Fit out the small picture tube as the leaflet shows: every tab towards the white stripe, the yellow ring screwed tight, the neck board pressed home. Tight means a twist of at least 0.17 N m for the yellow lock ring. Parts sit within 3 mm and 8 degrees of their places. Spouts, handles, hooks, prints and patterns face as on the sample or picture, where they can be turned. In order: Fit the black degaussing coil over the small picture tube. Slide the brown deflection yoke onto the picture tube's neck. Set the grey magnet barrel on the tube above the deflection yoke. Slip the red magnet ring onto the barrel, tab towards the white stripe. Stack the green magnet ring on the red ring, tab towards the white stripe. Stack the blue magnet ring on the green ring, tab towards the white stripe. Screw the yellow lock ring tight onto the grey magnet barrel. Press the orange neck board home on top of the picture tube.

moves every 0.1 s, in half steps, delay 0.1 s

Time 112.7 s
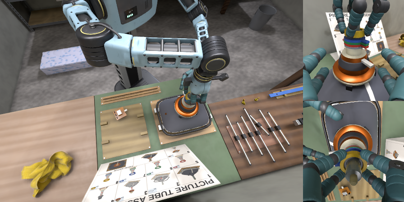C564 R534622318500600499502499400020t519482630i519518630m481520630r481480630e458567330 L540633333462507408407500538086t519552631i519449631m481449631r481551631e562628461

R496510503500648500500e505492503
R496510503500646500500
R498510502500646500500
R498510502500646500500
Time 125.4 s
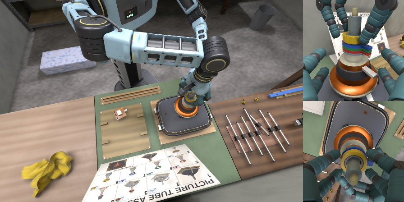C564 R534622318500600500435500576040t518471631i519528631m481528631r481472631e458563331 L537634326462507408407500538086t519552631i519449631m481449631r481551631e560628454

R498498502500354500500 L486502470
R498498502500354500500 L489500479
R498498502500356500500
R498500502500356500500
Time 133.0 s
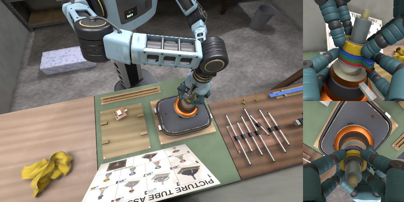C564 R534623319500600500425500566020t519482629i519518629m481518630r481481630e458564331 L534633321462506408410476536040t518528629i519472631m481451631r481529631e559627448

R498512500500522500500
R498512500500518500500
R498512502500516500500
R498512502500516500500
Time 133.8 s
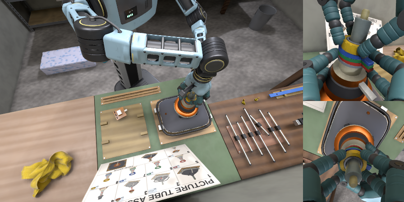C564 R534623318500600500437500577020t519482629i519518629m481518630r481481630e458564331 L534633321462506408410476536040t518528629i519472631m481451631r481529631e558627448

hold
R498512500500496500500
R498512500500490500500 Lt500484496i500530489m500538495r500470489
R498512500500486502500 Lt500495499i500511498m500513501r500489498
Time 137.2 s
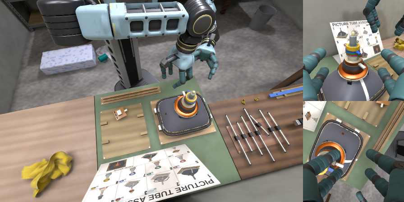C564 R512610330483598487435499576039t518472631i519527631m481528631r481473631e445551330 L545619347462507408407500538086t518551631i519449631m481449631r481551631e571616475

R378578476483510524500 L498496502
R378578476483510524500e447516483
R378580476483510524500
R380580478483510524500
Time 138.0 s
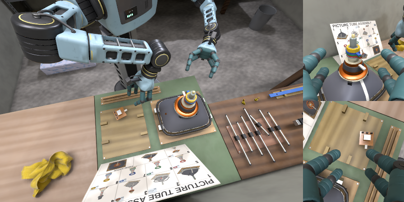C564 R475634323457586473444498583039t518472631i519527631m481528631r481473631e428558324 L546617348462507408408500538086t518551631i519449631m481449631r481551631e571616475

R388590491483508524500e478554487
R396588494483508523500e480560487
R409582498485508520500e484566488
R427566500488506516500e487560492
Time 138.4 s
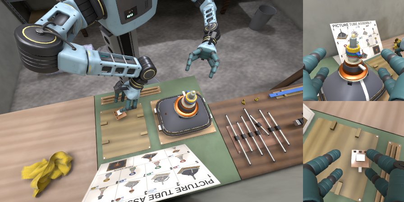C564 R457648321445577468448498586039t518472631i519527631m481528631r481473631e424565322 L546618348462507408408500538086t518551631i519449631m481449631r481551631e571616475

R448550503491504511500e487546494
R468530502e494526497
R484514502496502503500
hold
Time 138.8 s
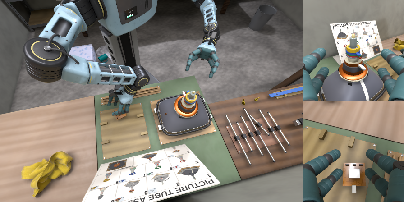C564 R447657320439571466451499587039t518472631i519527631m481528631r481473631e422573321 L546617348462507408408500538086t518551631i519449631m481449631r481551631e571616475

hold
hold
R498512502
R500526500
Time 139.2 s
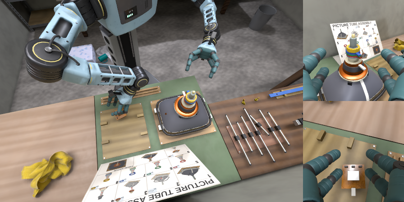C564 R447657320438571466451500587039t518472631i519527631m481528631r481473631e422573321 L546618348462507408408500538086t518551631i519449631m481449631r481551631e571616475

R500544500e516532498
R500554500e510544497
R500554500
R498546502t500505500i500494500m500493500r500506500
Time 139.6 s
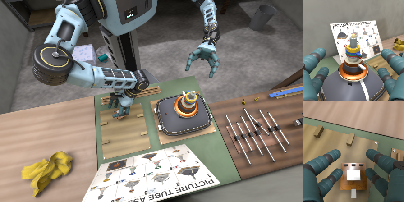C564 R447664320438570466452500588039t518472631i519527631m481528631r481473631e423577321 L546618348462507408408500538086t518551631i519449631m481449631r481551631e571616475

R498534502t500511500i500488500m500487500r500512500
R498522502t500511500
R500512502t500503500i500495499m500494499r500505499
Rt500506497i500488495m500486494r500513495
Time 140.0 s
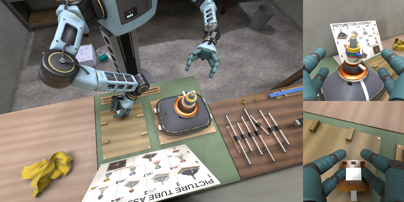C564 R447669320438571466452500587020t518482631i519518631m481520632r481480632e425581321 L546617348462507408408500538086t518551631i519449631m481449631r481551631e571616475

Rt500512494i500479490m500475488r500524489
Rt500516492i500475486m500470484r500530485
Rt500511495i500482490
Rt500504498i500493496m500474487r500526487
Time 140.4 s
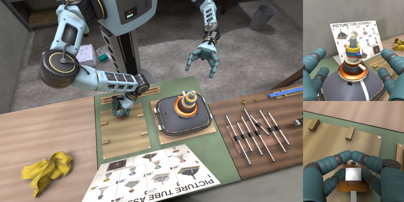C564 R447669320438571466451500587000t518491626i519502624m481519631r481481630e425581321 L546618348462507408408500538086t518551631i519449631m481449631r481551631e571616475

Rt500497501i500503501m500483493r500517493
R498500500t500491504i500512505m500493498r500507498
R498488500500498500500t500489504i500516506m500497499r500502499
R498472502500492500500t500494502i500510504m500493498r500507498
R498444502500484500500t500506497i500492496m500481492r500519492
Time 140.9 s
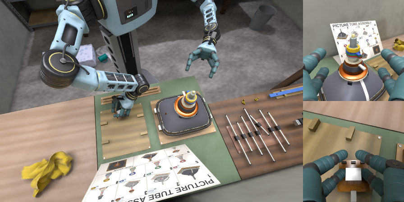C564 R447669320438571465451500587015t518482630i519513629m481520631r481479631e425581321 L546618348462507408408500538086t518551631i519449631m481449631r481551631e571616475

R503414504500476500500t500516493i500477488m500470485r500530486
R513390504500468500500t500515493i500477488m500470485r500530485
R527376502500462500500t500509496i500487493
R551374501498458502500t500501500i500498499m500477490r500522491
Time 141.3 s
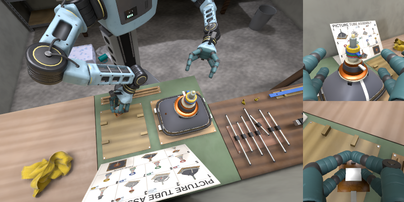C564 R448656320444571458440500580000t519491626i519502624m481519630r481481630e420576321 L546617348462507408408500538086t518551631i519449631m481449631r481551631e571616475

R571380500498456502500t500494503i500507504m500487496r500513496e519438507
R589390500498456502500t500488504i500516506m500497499r500503499
R601398498498458502500
R609404499500458500500t500499500i500501500m500487495r500513496
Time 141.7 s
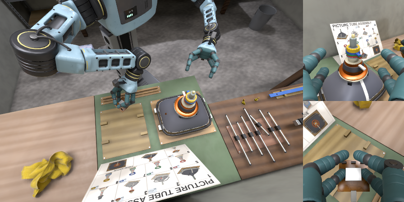C564 R459638320455571446423500564012t518483629i519511628m481520631r481480630e420567322 L546617348462507408408500538086t518551631i519449631m481449631r481551631e571616475

R611408499500458500500t500512495i500484492m500475489r500525489
R611408499500458500500t500517493i500476487m500470485r500530485
R611408497500458500500i500482490
R611408497498458500500t500504499i500493497m500473488r500527488e548444526
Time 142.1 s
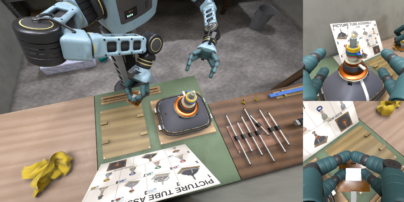C564 R477624319468571437411500546000t519491626i519502623m481519630r481481630e428559324 L546618348462507408408500538086t518551631i519449631m481449631r481551631e571616475

R611410497500458500500t500498501i500503502m500482493r500518493e545434534
R611408499498458498500t500492504i500512505m500492498r500508498e543438537
R613408499500458498500t500489504i500516506m500497500r500502500e539450533
R615412499500458498500t500493502i500510504m500493498r500506498
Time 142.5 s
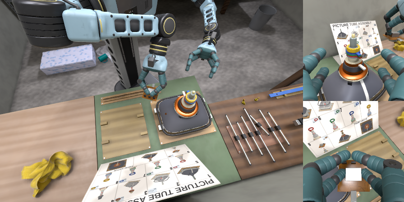C564 R497608318484571431403499522010t518484629i519510627m481520631r481480631e437548330 L546618348462507408408500538086t518551631i519449631m481449631r481551631e571616475

R617418496500456498500t500506498i500493497m500481493r500519493
R623432495500456498500t500516493i500478488m500470485r500530485
R626448495498456498500t500515493i500478488m500470484r500530485
R623478495498458498500t500509496i500486493m500470485
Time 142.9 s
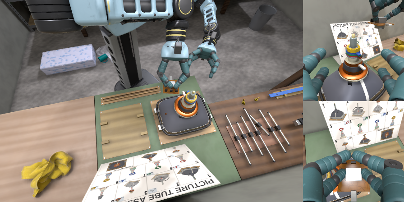C564 R514598317498571430400499503000t518491626i519503624m481519631r481481630e442545333 L546618348462507408408500538086t518551631i519449631m481449631r481551631e571616475

R613504497498460498500t500501500i500498499m500477490r500522490
R588524496500466498500t500494503i500507504m500487496r500513496
R560532496500474498500t500488504i500516506m500497499r500503499
R532528498m500497499r500503499
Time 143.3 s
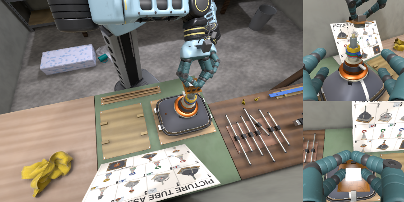C564 R531598316512571430402499483001t518488628i519505625m481519631r481480631e451546335 L546618348462507408408500538086t518551631i519449631m481449631r481551631e571616475

Rt500499500i500502501m500487496r500513496
Rt500512495i500484492m500475489r500525489
Rt500517493i500476488m500469485r500530485
Ri500482490r500530485
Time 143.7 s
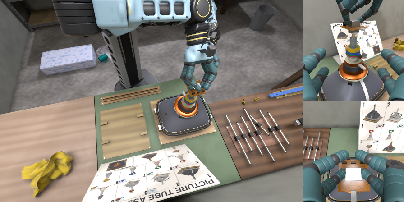C564 R534601316515571431402500478000t518490626i519503624m481519631r481481630e453548335 L546617348462507408408500538086t518551631i519449631m481449631r481551631e571616475

Rt500504499i500493497m500473487r500527488
Rt500498501i500503501m500482492r500518493
Rt500492503i500512505m500492497r500508497
Rt500489504i500516506m500497499r500502499
Rt500493502i500510504m500493498r500506498
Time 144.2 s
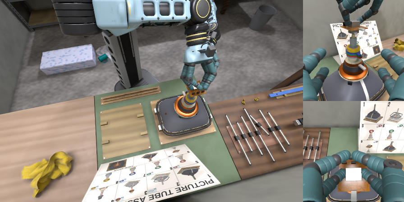C564 R534601316516571431402500478005t518486628i519508626m481520631r481480630e453548335 L546618348462507408408500538086t518551631i519449631m481449631r481551631e571616475

Rt500506498i500493497m500481493r500519493
Rt500516493i500478488m500470485r500530486
Rt500515494i500478489m500470485r500530486
Ri500486493
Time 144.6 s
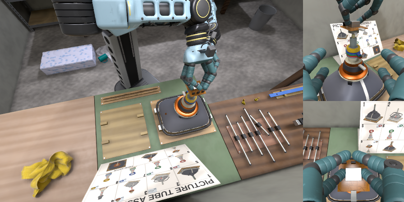C564 R534601316516571431402500478000t519491626i519503624m481519631r481481630e453548335 L546618348462507408408500538086t518551631i519449631m481449631r481551631e571616475

Rt500501500i500498499m500477490r500522490
Rt500494502i500507503m500487495r500513495
Rt500488504i500516506m500497499r500503499
Rm500497499r500503499
Rt500501500i500501500m500486495r500514495
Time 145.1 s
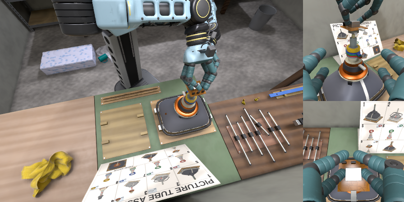C564 R534601316516571431402500478012t518483629i519511627m481520631r481480630e453548335 L546618348462507408408500538086t518551631i519449631m481449631r481551631e571616475

Rt500513495i500483492m500474489r500526489
Rt500517493i500477488m500469485r500530486
Ri500482491m500470485
Rt500503499i500494497m500474488r500526488
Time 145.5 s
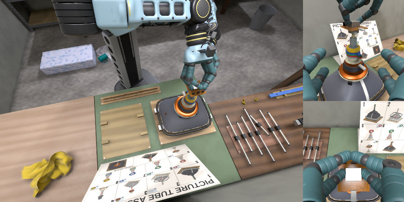C564 R534601316516571431402500478000t518491626i519502624m481519630r481481630e453548335 L546618348462507408408500538086t518551631i519449631m481449631r481551631e571616475

Rt500497502i500504502m500483494r500517494
Rt500490504i500513505m500493498r500507498
Rt500489504i500516506m500497499r500503500
Rt500495501i500508503m500492497r500508497
Rt500507497i500491496m500480492r500520492
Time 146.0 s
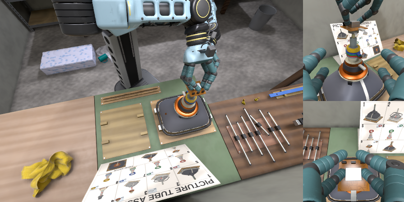C564 R534601316516571431402500478016t518482630i519514628m481520631r481479631e453548335 L546618348462507408408500538086t518551631i519449631m481449631r481551631e571616475

Rt500517493i500477488m500469485r500531485
Rm500470485
Rt500508496i500487493
Rt501500500i500499500m500478491r500521491
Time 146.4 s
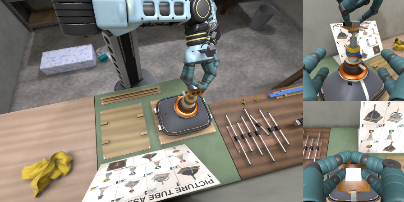C564 R534601316516571431402500478000t519491626i519502624m481519630r481481630e453548335 L546618348462507408408500538086t518551631i519449631m481449631r481551631e571616475

Rt500494503i500508504m500488496r500512496
Rt500488504i500516506m500497499r500502499
Rm500497499
Rt500501499i500500499m500486495r500514495
Rt500513495i500482492m500474489r500526489
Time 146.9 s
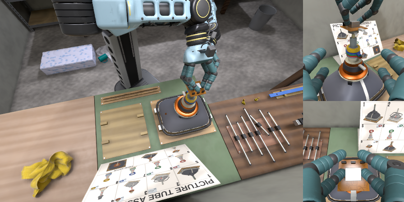C564 R534601316516571431402500478019t519480630i519515629m481520631r481479630e453548335 L546618348462507408408500538086t518551631i519449631m481449631r481551631e571616475

Rt500517493i500476488m500470485r500531486
Rt500511495i500483491
Rt500506497i500491495
R498500498t500501500i500498499m500477490r500523490
R496502499t500495502i500507503m500486495r500514495
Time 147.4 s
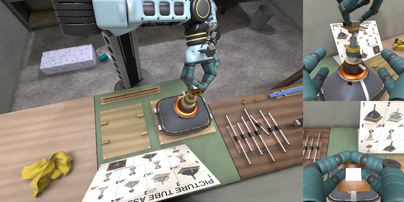C564 R534601316516571431402500478000t519491626i519502624m481519630r481481630e453548335 L546618348462507408408500538086t518551631i519449631m481449631r481551631e571616475

R496504499t500488504i500516506m500496499r500504499
R496508501m500497499r500502499
R496510501t500498501i500503501m500488496r500512496
R496512501t500511496i500485493m500476490r500524490
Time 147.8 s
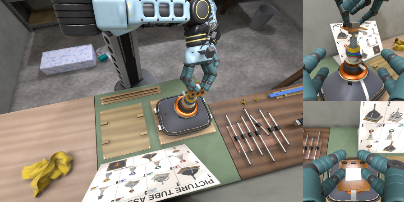C564 R534602316516571431402500478019t519480630i519515629m481520631r481479631e452549334 L546618348462507408408500538086t518551631i519449631m481449631r481551631e571616475

R496512501t500517493i500476488m500469485r500531486
R498514500i500481490m500470485r500530485
R498514500t500505498i500492496m500472486r500528487
R498514500t500498501i500502501m500481492r500519493
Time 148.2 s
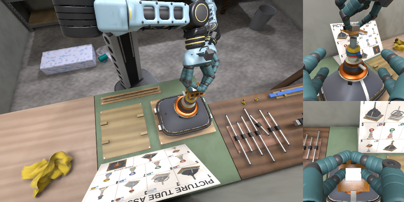C564 R534604316516571431402500478000t519491626i519502623m481519631r481481630e453550334 L546618348462507408408500538086t518551631i519449631m481449631r481551631e571616475

R496514501t500492503i500511505m500491497r500509497
R496516503t500488504i500517506m500498499r500503499
R496520501t500492502i500512504m500495498r500506498
R498522500t500505498i500495497m500483493r500518493
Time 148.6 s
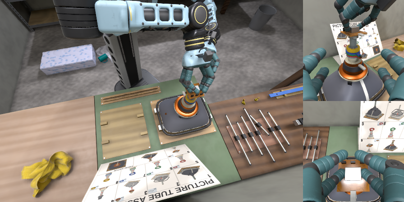C564 R534605316516570431402500478015t519482630i519513628m481519630r481479630e453550334 L546617348462507408408500538086t518551631i519449631m481449631r481551631e571616475

R498524500t500516494i500479490m500472487r500529487
R498526500t500516494i500477489m500470486r500531486
R498528500i500485492m500471486r500530486
R498530500t500501500i500497499m500477491r500524491
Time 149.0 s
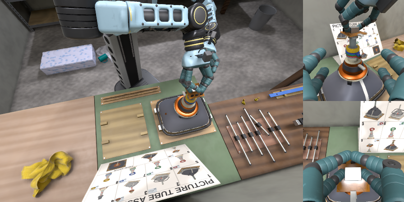C564 R534605316516570430402501478000t519491626i519502623m481518630r481480630e453550334 L545617348462507408408500538086t518551631i519449631m481449631r481551631e571616475

Rt500495502i500506503m500487496r500515496
Rt500489504i500516506m500497500r500505500
Rt500489503m500498500r500503500
Rt500498500i500503501m500490497r500512497
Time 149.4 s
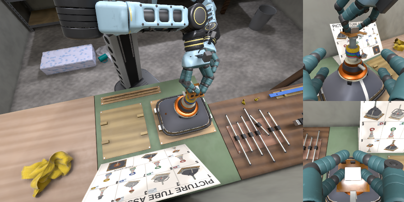C564 R534606316516570430402501478010t519484629i519510627m481518630r481480630e453551334 L545617348462507408408500538086t518551631i519449631m481449631r481551631e571616475

R498502498t500511495i500486493m500478491r500523491
Rt500517493i500476488m500471487r500530486 L500500498
Ri500481490
Rt500506498i500490495
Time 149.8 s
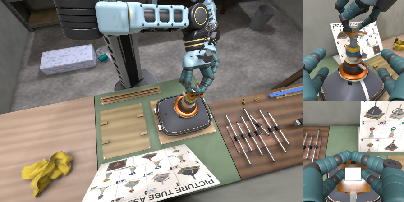C564 R534606316516571431402500478000t519491626i519502623m481518630r481480630e453551334 L546618348462507408408500538086t518551631i519449631m481449631r481551631e571616475

Rt500505498i500492495
R498502500
Rt500500501i500500499m500479492r500522492
R496500501t500493503i500509504m500489497r500513497
Rt500487504i500517506m500498500r500503500
R496498501t500491503i500513505m500495499r500506499
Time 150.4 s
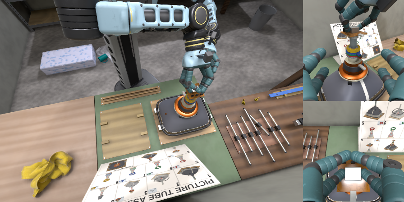C564 R534605316516571431402500478000t519489627i519504624m481518630r481480630e453550334 L546617348462507408408500538086t518551631i519449631m481449631r481551631e571616475

R496496501t500504498i500496498m500483493r500518493
Rt500516493i500479489m500472486r500530486
Rt500516493i500477488m500471485r500531485
Rt500509496i500485492
